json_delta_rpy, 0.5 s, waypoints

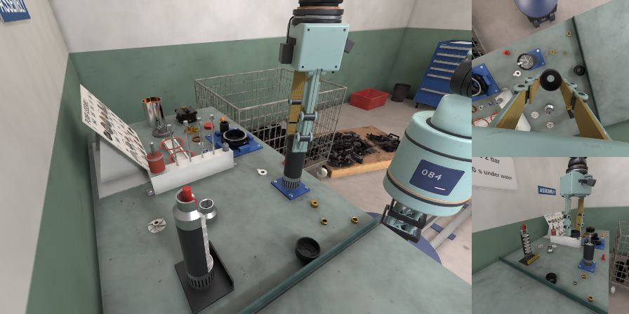R 644 -357 248, 2 0 -100, 75 66 1, 57. Base. Camera 1116 -163 508, -64 -53 -55, -63 78 -1

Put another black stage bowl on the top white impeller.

{"arm": {"position": {"x": -79.4, "y": -33.7, "z": 24.2}, "rotation": {"roll": 0.2, "pitch": 1.1, "yaw": 13.3}, "grip": 0.29}, "base": {"forward": -0.1, "left": 0.1, "turn_left": 0.0}}
